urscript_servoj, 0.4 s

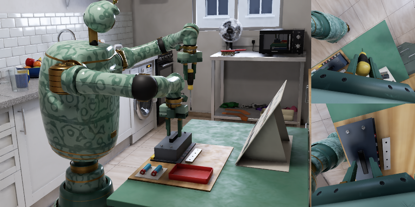R joints 98 11 -98 101 -124 98 -25, 423 11 88, 0 0 -100, 100 -9 0, 36. L joints 117 62 -87 113 -127 136 131, 431 310 274, -3 5 -100, 78 63 1, 29. Torso joints 277. Base. Camera 768 -1375 568, -28 93 -24, 96 28 -3
servoj([1.7041, 0.1950, -1.7142, 1.7557, -2.1613, 1.7165, -0.4400]) # right
rq_move(171) # right
servoj([2.0391, 1.0875, -1.5106, 1.9727, -2.2084, 2.3708, 2.2843]) # left
rq_move(188) # left
set_torso([0.277])
set_base([0.000, 0.000, 0.0000])

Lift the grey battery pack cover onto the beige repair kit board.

servoj([1.6804, 0.1930, -1.7293, 1.7466, -2.1780, 1.6944, -0.4329]) # right
rq_move(211) # left
set_base([0.000, 0.000, -0.0001])
